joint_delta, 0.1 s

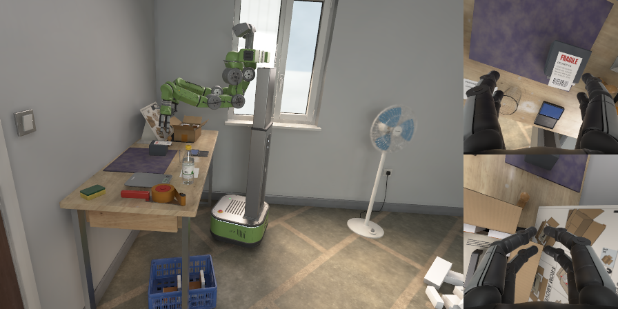R joints -26 24 54 28 52 -108 29, 607 148 223, 13 39 -91, 82 48 32, 9, tips 18 -13 147, 18 12 147, -18 13 147, -18 -13 147. L joints 40 -14 89 36 48 -131 134, 440 504 210, 11 7 -99, 59 -81 1, 126, tips 18 74 147, 18 -74 147, -18 -74 146, -18 74 146. Torso joints 770. Base. Camera -500 2034 657, 27 -90 -33, -95 -31 6

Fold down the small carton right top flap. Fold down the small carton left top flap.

R505487511506507495500501t500500501i500500500m500500500r500500500 L495486512508499496506500t501500500i500500500m500500500r500499500 B487467452
